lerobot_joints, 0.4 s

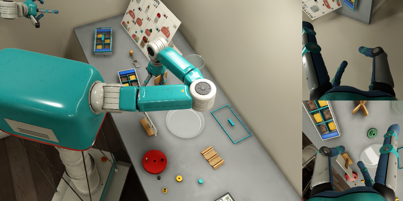R joints 35 91 -32 134 -87 88 -8, 311 -371 193, 1 0 -100, -49 -87 -1, 46, tips 0 -33 123, 92 0 112, 0 27 122, -96 0 109. L joints 91 85 -83 137 -133 60 -92, 489 259 330, 81 -12 -57, -58 -2 -82, 43, tips 0 28 123, 96 0 108, 0 -28 123, -93 0 111. Torso joints 554. Base. Camera -517 -553 1272, 54 14 -83, 25 -97 1
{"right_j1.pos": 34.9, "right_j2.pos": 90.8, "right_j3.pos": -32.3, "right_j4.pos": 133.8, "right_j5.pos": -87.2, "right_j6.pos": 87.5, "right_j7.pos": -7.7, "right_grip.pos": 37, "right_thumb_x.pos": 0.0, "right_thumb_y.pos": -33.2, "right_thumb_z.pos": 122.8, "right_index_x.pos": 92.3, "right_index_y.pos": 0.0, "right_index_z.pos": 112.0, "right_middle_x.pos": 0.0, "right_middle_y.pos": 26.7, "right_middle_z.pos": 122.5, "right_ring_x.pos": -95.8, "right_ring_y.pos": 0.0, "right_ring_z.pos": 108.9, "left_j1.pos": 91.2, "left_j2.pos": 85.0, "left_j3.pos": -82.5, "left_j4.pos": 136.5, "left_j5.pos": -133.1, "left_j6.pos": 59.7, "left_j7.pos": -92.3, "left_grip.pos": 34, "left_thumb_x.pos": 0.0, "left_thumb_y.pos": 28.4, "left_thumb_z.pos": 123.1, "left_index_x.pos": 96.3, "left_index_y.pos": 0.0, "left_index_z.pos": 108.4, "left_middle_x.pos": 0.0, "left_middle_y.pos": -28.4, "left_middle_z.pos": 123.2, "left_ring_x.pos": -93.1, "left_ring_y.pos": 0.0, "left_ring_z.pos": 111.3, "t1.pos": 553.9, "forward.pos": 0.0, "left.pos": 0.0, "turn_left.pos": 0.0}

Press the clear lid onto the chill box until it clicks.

{"right_j1.pos": 20.2, "right_j2.pos": 112.8, "right_j3.pos": -28.7, "right_j4.pos": 130.8, "right_j5.pos": -77.4, "right_j6.pos": 69.5, "right_j7.pos": -8.2, "right_grip.pos": 34, "right_thumb_x.pos": 0.0, "right_thumb_y.pos": -28.8, "right_thumb_z.pos": 123.1, "right_index_x.pos": 94.4, "right_index_y.pos": 0.0, "right_index_z.pos": 109.9, "right_middle_x.pos": 0.0, "right_middle_y.pos": 28.1, "right_middle_z.pos": 122.9, "right_ring_x.pos": -96.4, "right_ring_y.pos": 0.0, "right_ring_z.pos": 108.3, "left_j1.pos": 91.3, "left_j2.pos": 85.0, "left_j3.pos": -82.5, "left_j4.pos": 136.5, "left_j5.pos": -133.0, "left_j6.pos": 59.6, "left_j7.pos": -92.4, "left_grip.pos": 34, "left_thumb_x.pos": 0.0, "left_thumb_y.pos": 28.3, "left_thumb_z.pos": 123.1, "left_index_x.pos": 96.5, "left_index_y.pos": 0.0, "left_index_z.pos": 108.2, "left_middle_x.pos": 0.0, "left_middle_y.pos": -28.7, "left_middle_z.pos": 123.6, "left_ring_x.pos": -96.3, "left_ring_y.pos": 0.0, "left_ring_z.pos": 108.1, "t1.pos": 553.3, "forward.pos": 0.0, "left.pos": 0.0, "turn_left.pos": 0.0}
